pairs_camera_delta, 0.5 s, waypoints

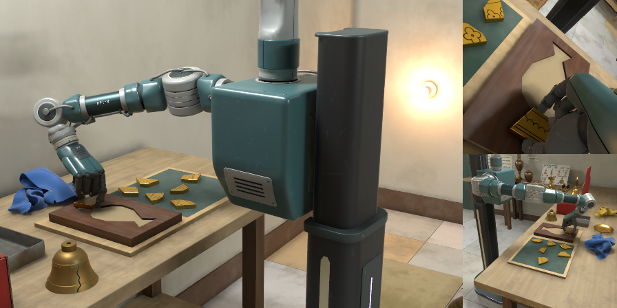R -339 109 1460, -6 94 33, 83 23 -51, 23, tips 16 21 124, 15 73 125, 6 45 63, -10 43 56, -22 42 51. Base. Camera 571, -1 -96 -29

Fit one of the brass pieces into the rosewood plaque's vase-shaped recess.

position x=+2 y=+2 z=+0 rotation rx=-0.7 ry=+0.2 rz=-0.5 grip=-15 thumb thumb_x=+0 thumb_y=+10 thumb_z=-2 index index_x=+1 index_y=-10 index_z=-2 middle middle_x=+0 middle_y=+0 middle_z=+0 ring ring_x=+0 ring_y=+0 ring_z=+0 little little_x=+0 little_y=+0 little_z=+0
